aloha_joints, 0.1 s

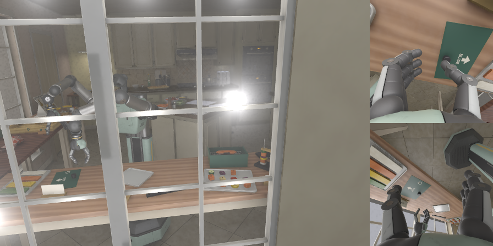R joints 6 132 3 120 -58 48 -31, 405 -382 255, 6 23 -97, -97 24 0, 126, tips 0 -75 145, 23 74 147, 0 74 147, -23 74 147. L joints 123 -6 -131 72 -57 45 -64, 600 -17 137, -1 1 -100, 61 -79 -1, 39, tips 0 29 145, 23 -28 147, 0 -28 146, -23 -28 146. Torso joints 690. Base. Camera 1754 1107 784, -91 -32 -28, -33 94 -3
[2.148, -0.098, -2.292, 1.250, -0.993, 0.782, -1.119, 0.31, 0.000, 0.029, 0.145, 0.023, -0.028, 0.147, 0.000, -0.028, 0.146, -0.023, -0.028, 0.146, 0.097, 2.309, 0.051, 2.089, -1.018, 0.838, -0.539, 1.00, 0.000, -0.075, 0.145, 0.023, 0.074, 0.147, 0.000, 0.074, 0.147, -0.023, 0.074, 0.147, 0.690, 0.000, 0.000, 0.000]

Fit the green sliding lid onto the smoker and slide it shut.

[2.147, -0.093, -2.292, 1.252, -0.990, 0.780, -1.120, 0.31, 0.000, 0.029, 0.145, 0.023, -0.027, 0.147, 0.000, -0.027, 0.146, -0.023, -0.027, 0.146, 0.091, 2.313, 0.058, 2.090, -1.017, 0.837, -0.533, 1.00, 0.000, -0.075, 0.145, 0.023, 0.074, 0.147, 0.000, 0.074, 0.147, -0.023, 0.074, 0.147, 0.690, 0.001, -0.022, -0.040]
